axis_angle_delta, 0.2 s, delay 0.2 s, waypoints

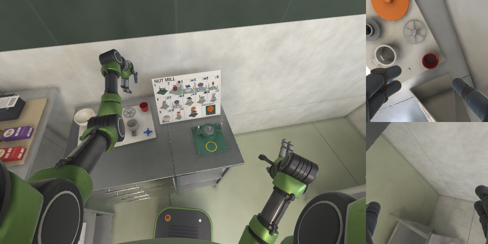R 388 -401 234, 69 -37 -63, 55 -31 78, 126, tips 0 -75 146, 12 74 147, -12 74 147. L 773 339 240, 0 1 -100, 96 -28 0, 70, tips 0 44 146, 12 -43 147, -12 -43 147. Base. Camera 105 -10 908, 54 4 -84, 7 -100 -1

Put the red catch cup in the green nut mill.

right position: 0.0 1.1 0.4; rotation: -1.00 0.01 0.07 0.5; thumb: 0.0 0.0 0.0; index: 0.0 0.0 0.0; middle: 0.0 0.0 0.0
left position: 0.0 1.2 -0.3; rotation: -0.92 -0.14 -0.36 0.9; gripper: 7.0; thumb: 0.0 0.1 -0.1; index: 0.0 -0.1 0.0; middle: 0.0 -0.1 0.0
base: -0.3 -1.7 -1.5
